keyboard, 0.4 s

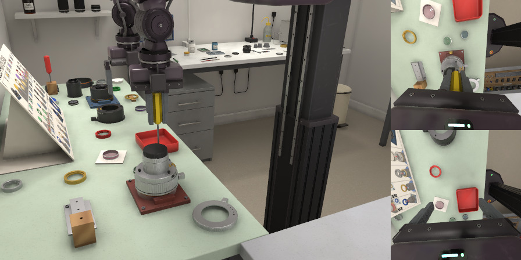R -186 297 985, 0 100 0, 91 0 41, 110. L -84 293 736, 0 100 0, 97 0 23, 20. Base. Camera 471, 0 40 92, 100 -1 0

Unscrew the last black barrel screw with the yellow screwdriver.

L> e26 x20
